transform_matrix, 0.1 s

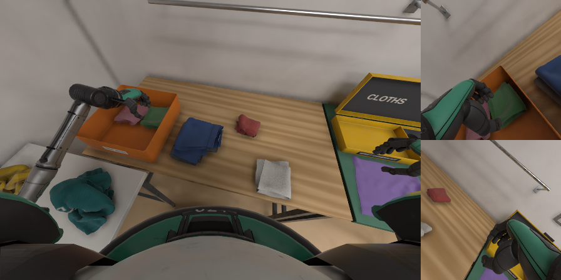R 265 -505 198, 25 0 -97, 97 -1 25, 35, tips 15 22 124, 21 72 126, 4 72 125, -12 72 122, -28 74 109. L 523 283 140, 13 -3 -99, -96 25 -14, 48, tips 15 -16 124, 21 -78 125, 4 -79 125, -13 -78 122, -28 -80 110. Base. Head 0 54. Camera 93 0 572, 54 0 -84, 0 -100 0
right matrix: 0.005 0.968 0.253 0.265 1.000 -0.005 0.002 -0.505 0.003 0.253 -0.968 0.198; gripper: 0.035; thumb: 0.015 0.022 0.124; index: 0.021 0.072 0.126; middle: 0.004 0.072 0.125; ring: -0.012 0.072 0.122; little: -0.028 0.074 0.109
left matrix: -0.252 -0.959 0.133 0.523 -0.968 0.250 -0.029 0.283 -0.005 -0.136 -0.991 0.140; gripper: 0.048; thumb: 0.015 -0.016 0.124; index: 0.021 -0.078 0.125; middle: 0.004 -0.079 0.125; ring: -0.013 -0.078 0.122; little: -0.028 -0.080 0.110
base: 0.000 0.000 0.000
head: -0.001 0.948

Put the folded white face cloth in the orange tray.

right matrix: 0.002 0.968 0.252 0.265 1.000 -0.004 0.004 -0.506 0.005 0.252 -0.968 0.198; thumb: 0.015 0.021 0.124
left matrix: -0.235 -0.963 0.133 0.514 -0.972 0.235 -0.018 0.272 -0.014 -0.134 -0.991 0.163; gripper: 0.040; thumb: 0.015 -0.018 0.124; index: 0.021 -0.077 0.125; middle: 0.005 -0.079 0.125; ring: -0.013 -0.077 0.122; little: -0.028 -0.079 0.110
